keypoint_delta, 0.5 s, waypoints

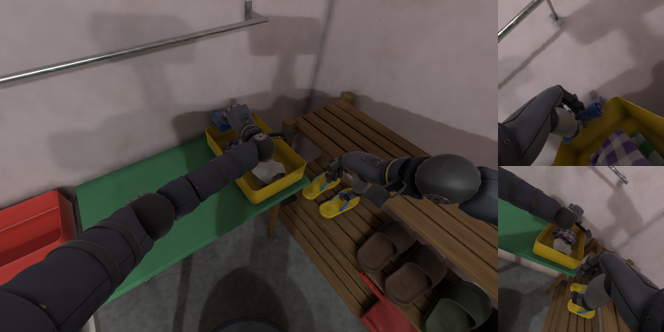R 210 443 308, -13 99 10, -38 -14 92, 33, tips 15 23 124, 21 71 125, 4 71 125, -12 72 122, -28 74 110. L -38 495 617, -29 73 62, 26 68 -69, 6, tips 15 -39 123, 21 -60 125, 4 -60 125, -13 -55 122, -27 -58 109. Base. Head 0 50. Camera 1416, 0 77 64, 100 0 0

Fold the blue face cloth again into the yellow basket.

R500500500498500504502501496t500500500i500500500m500500500r500501500l500500500 L517504477499501497501510489t502489496i500508498m500505498r500502500l500501500
